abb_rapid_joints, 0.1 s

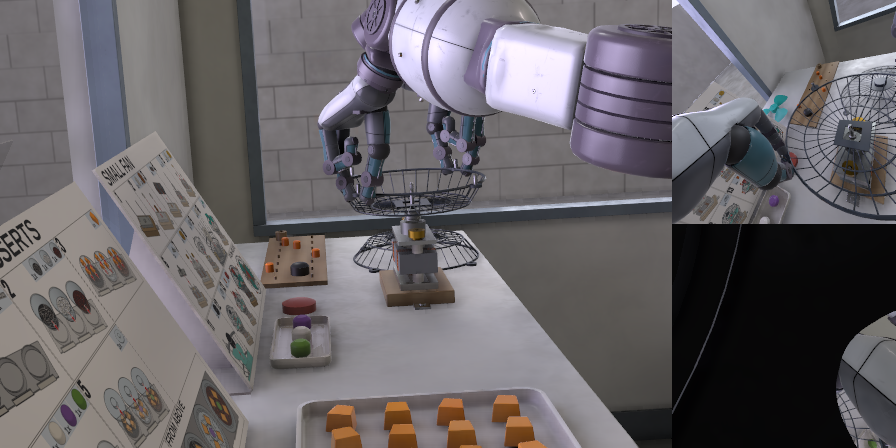R joints 124 52 -76 108 130 -97 -76, 588 -169 183, -2 -1 -100, -76 65 1, 3, tips 22 40 153, 25 72 155, 9 56 78. L joints 128 41 -80 110 77 -67 32, 742 12 179, -1 -1 -100, -76 64 1, 3, tips 21 -43 153, 24 -76 155, 9 -56 79. Torso joints 279. Base. Camera 707 1263 386, 5 -98 -20, -100 -4 -5
T_ROB_R: MoveAbsJ [124.4,51.6,-75.6,107.6,130.4,-96.5,-76.1], vmax, fine, tool0;
T_ROB_R: g_MoveTo 3.5;
T_ROB_R: Set_thumb [22.2,39.9,153.2];
T_ROB_R: Set_index [25.0,72.0,154.9];
T_ROB_R: Set_middle [8.7,55.6,78.4];
T_ROB_L: MoveAbsJ [128.0,40.9,-80.4,109.7,77.1,-67.5,31.6], vmax, fine, tool0;
T_ROB_L: g_MoveTo 2.6;
T_ROB_L: Set_thumb [21.3,-42.8,153.2];
T_ROB_L: Set_index [23.7,-75.8,154.5];
T_ROB_L: Set_middle [9.0,-55.7,79.0];
Set_torso [279.1];
Set_base [0.0,0.0,0.0];

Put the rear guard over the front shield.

T_ROB_R: MoveAbsJ [124.3,51.5,-75.7,107.6,130.2,-96.4,-76.1], vmax, fine, tool0;
T_ROB_R: g_MoveTo 0.0;
T_ROB_R: Set_thumb [23.4,52.0,150.1];
T_ROB_R: Set_index [26.5,60.0,151.0];
T_ROB_R: Set_middle [8.7,55.6,78.3];
T_ROB_L: MoveAbsJ [128.0,41.0,-80.5,109.9,76.9,-67.5,31.6], vmax, fine, tool0;
T_ROB_L: g_MoveTo 0.5;
T_ROB_L: Set_thumb [23.7,-53.9,150.1];
T_ROB_L: Set_index [25.0,-65.1,151.4];
T_ROB_L: Set_middle [8.9,-54.9,79.5];
